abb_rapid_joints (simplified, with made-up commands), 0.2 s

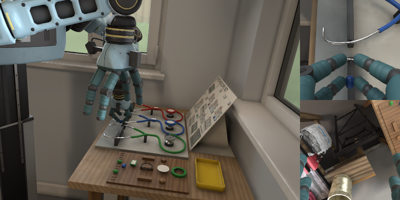R joints 81 17 -67 75 -104 107 144, 535 -68 334, 0 0 -100, 0 100 0, 112, tips 19 -66 131, 19 66 131, -19 66 131, -19 -66 131. L joints 39 76 -87 130 -133 93 91, 223 357 86, -20 42 -88, 89 45 1, 8, tips 19 12 130, 19 -12 130, -19 -13 131, -19 13 131. Torso joints 846. Base. Camera 868 -474 522, -49 81 -31, 83 54 9
T_ROB_R: MoveAbsJ [81.3,16.7,-66.8,74.6,-104.1,107.4,144.0], v10, fine, tool0;
T_ROB_R: g_MoveTo 111.7;
T_ROB_R: Set_thumb [18.6,-65.8,131.2];
T_ROB_R: Set_index [18.6,65.7,131.2];
T_ROB_R: Set_middle [-18.6,65.7,131.2];
T_ROB_R: Set_ring [-18.6,-65.7,131.2];
T_ROB_L: MoveAbsJ [38.9,75.8,-87.2,130.4,-132.8,92.7,91.2], v10, fine, tool0;
T_ROB_L: g_MoveTo 8.1;
T_ROB_L: Set_thumb [18.7,12.4,130.0];
T_ROB_L: Set_index [18.6,-11.9,129.7];
T_ROB_L: Set_middle [-18.6,-13.3,130.8];
T_ROB_L: Set_ring [-18.6,13.2,130.5];
Set_torso [845.5];
Set_base [0.0,0.0,0.0];

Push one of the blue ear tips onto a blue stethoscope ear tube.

T_ROB_L: MoveAbsJ [33.7,88.9,-90.7,135.8,-138.1,83.1,90.6], v300, fine, tool0;
T_ROB_L: g_MoveTo 8.3;
T_ROB_L: Set_index [18.6,-11.7,129.7];
T_ROB_L: Set_middle [-18.6,-11.5,130.2];
T_ROB_L: Set_ring [-18.6,11.5,130.0];
Set_base [0.0,-0.1,0.0];
